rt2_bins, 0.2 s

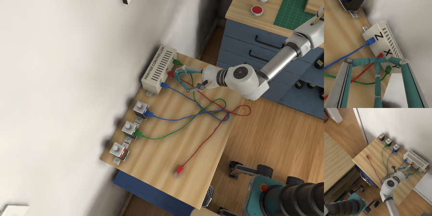R 658 -244 41, 85 -4 -52, 22 -88 43, 0, tips 0 -6 197, 2 2 197, -7 4 198. Camera 453 226 931, 21 -33 -92, -92 -39 -7

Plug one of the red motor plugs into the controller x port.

0 131 127 128 128 128 128 255 128 124 130 134 131 131 121 132 131
